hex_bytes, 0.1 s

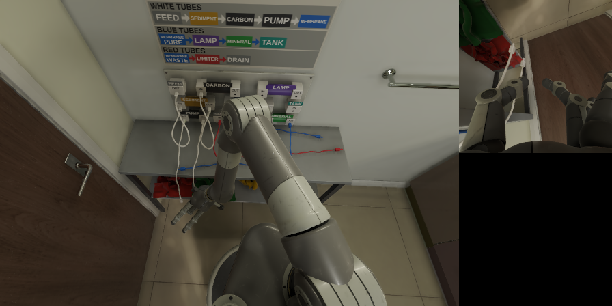R -183 1039 328, -57 82 6, -35 -17 -92, 26, tips 0 -26 176, 30 125 156, 0 23 178, -30 121 161. Base. Head 22 60. Camera 1770, 0 86 50, 100 0 0

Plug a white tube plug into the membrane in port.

8637C58A38997728A0D4D800800800800800800800800800800800800800800800800800
